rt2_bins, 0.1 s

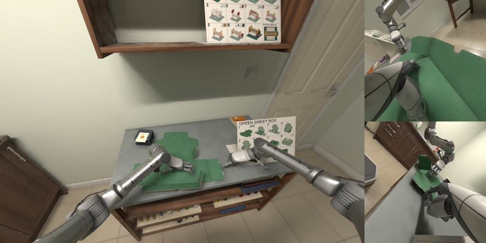R 610 -333 14, 23 18 -96, -4 98 18, 0, tips 27 86 101, 31 112 133, 5 43 70, -11 41 63. L 568 14 -5, 1 0 -100, 0 100 0, 104, tips 6 40 114, 24 -142 112, 7 -143 112, -12 -143 108. Base. Camera 140 -5 717, 81 -2 -59, -3 -100 0

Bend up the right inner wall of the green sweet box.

0 127 138 126 139 130 128 255 128 128 128 128 128 128 128 128 128 128 128 128 128 128 128 128 128 128 0 128 128 128 128 128 128 128 128 128 128 128 128 128 128 128
